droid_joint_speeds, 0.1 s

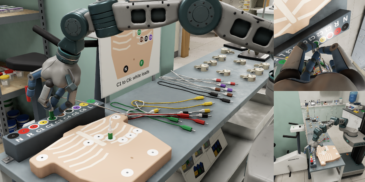R joints 51 -88 63 41 11 51 8, 705 221 100, 40 16 -90, 85 30 43, 75, tips 0 -26 162, 10 0 154, 0 68 157, -10 0 153. Torso joints 552. Base. Camera 35 651 459, 58 -72 -39, -78 -63 0

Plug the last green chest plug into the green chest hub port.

[-0.46, 0.56, 0.06, -0.15, -0.15, 0.43, 0.03, 0.53, 0.000, 0.000, 0.000, 0.000, 0.000, 0.000, 0.000, 0.000, 0.000, 0.000, 0.000, 0.000, 0.000, 0.000, 0.000, 0.00]
